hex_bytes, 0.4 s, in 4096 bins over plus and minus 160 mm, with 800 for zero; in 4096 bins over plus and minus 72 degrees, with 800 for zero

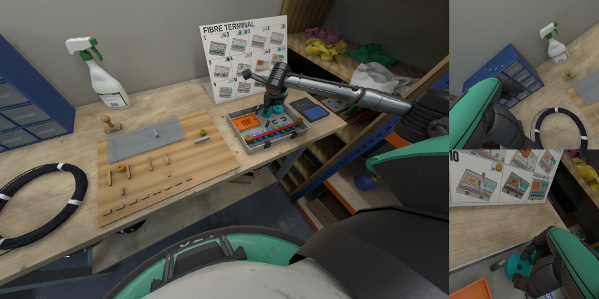R 192 425 518, -1 100 1, 48 -1 88, 13, tips 15 26 124, 16 65 125, 7 44 74, -10 41 66, -21 39 60. L -462 63 133, 1 100 1, 45 0 -89, 96, tips 15 12 123, 21 -106 124, 4 -106 125, -13 -107 122, -28 -104 102. Base. Head -18 52. Camera 1365, 1 82 58, 100 -2 0

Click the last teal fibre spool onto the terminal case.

7FF7FF839800800800FFF80B8677E580978E7E48017FB7E18008007D980A8017DA800800800800800800000800800800800800800800800800800800800800800800800800800800800
